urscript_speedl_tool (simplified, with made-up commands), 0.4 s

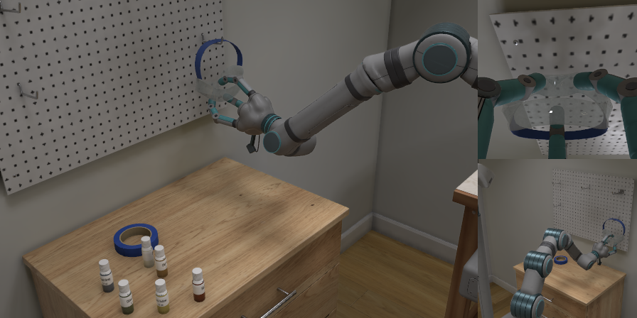R -67 518 1416, -68 -20 70, -52 -54 -66, 45, tips 0 -27 178, 27 18 178, -33 18 179. Camera 777, -2 45 89, 100 4 0

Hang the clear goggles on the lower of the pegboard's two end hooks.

speedl(in_tool([-0.001, 0.001, -0.014, 0.00, 0.00, 0.00]), a=5)
rq_move(172)
set_thumb([0.001, -0.043, 0.005])
set_index([0.033, 0.015, 0.003])
set_middle([-0.046, 0.030, 0.008])
